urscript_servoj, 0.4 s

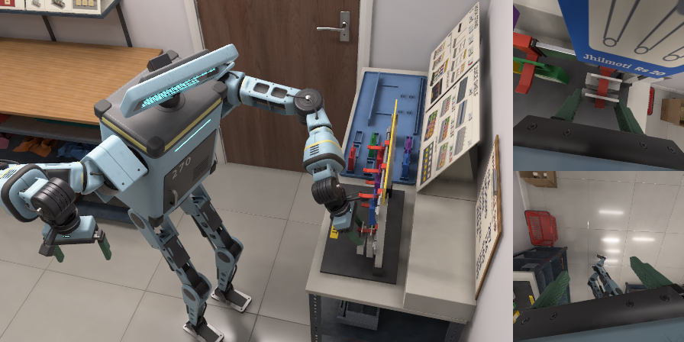R joints 60 128 -20 114 127 -103 62, 220 -508 434, 0 -1 -100, -82 -57 1, 110. L joints 106 16 -106 71 62 -69 85, 658 128 113, 47 18 -86, 34 -94 0, 58. Torso joints 473. Base. Camera 1097 -832 1448, -47 54 -70, 81 58 -10
servoj([1.0545, 2.2372, -0.3501, 1.9865, 2.2161, -1.7975, 1.0860]) # right
rq_move(0) # right
servoj([1.8524, 0.2802, -1.8523, 1.2471, 1.0894, -1.2017, 1.4900]) # left
rq_move(120) # left
set_torso([0.473])
set_base([0.000, 0.000, 0.0000])

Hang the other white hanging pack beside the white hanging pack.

servoj([1.0554, 2.2377, -0.3505, 1.9859, 2.2163, -1.7979, 1.0853]) # right
servoj([1.8395, 0.2699, -1.8517, 1.2096, 1.0878, -1.1853, 1.4697]) # left
rq_move(128) # left
